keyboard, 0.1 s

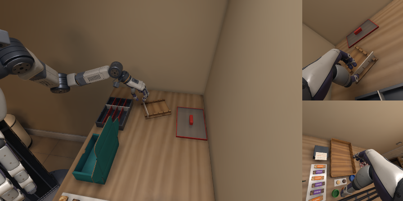R -231 265 139, 0 100 0, 75 0 -66, 96, tips 15 -12 123, 21 106 124, 4 106 125, -13 107 122, -28 104 102. L -61 636 748, 11 99 0, -99 11 7, 23, tips 15 -28 124, 24 -65 126, 7 -65 125, -10 -40 66, -21 -39 59. Base. Camera 721, 0 65 76, 100 0 0

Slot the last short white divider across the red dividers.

L> d6 f1 w1 q5
